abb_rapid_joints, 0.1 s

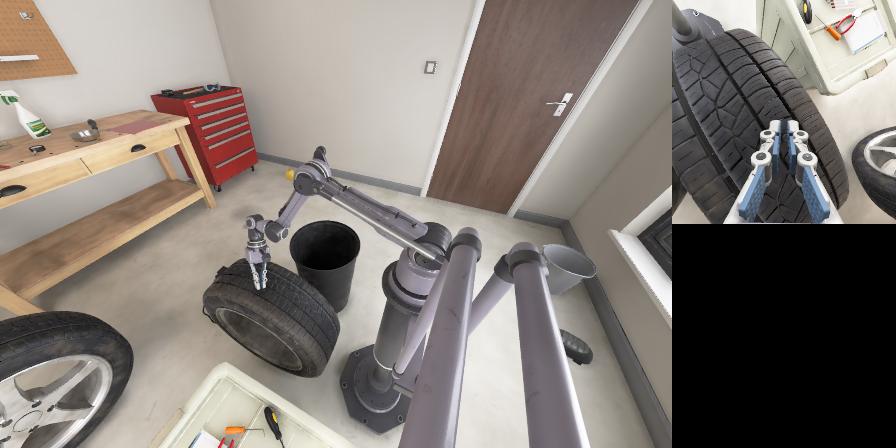R joints 2 73 146 25 103 28, 509 75 683, -21 42 -89, 49 83 27, 7. Camera 37 403 1396, 33 -69 -64, -90 -43 0
MoveAbsJ [2.4,72.8,146.3,24.7,102.9,28.0], vmax, fine, tool0;
g_MoveTo 7.2;

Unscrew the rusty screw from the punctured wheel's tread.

MoveAbsJ [2.4,73.0,146.0,24.7,102.9,28.1], vmax, fine, tool0;
g_MoveTo 8.6;
